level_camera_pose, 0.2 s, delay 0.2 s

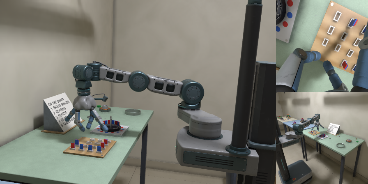R -232 382 1214, 4 100 7, -54 8 -84, 14, tips 0 -16 158, 124 0 139, 0 17 158, -124 0 138. Base. Camera 456, 1 16 99, 100 -5 0
R442595553504600507446508416014t500500500i500500500m500500500r500500500 B500500500

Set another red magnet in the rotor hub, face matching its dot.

R438597540500600502472502404014
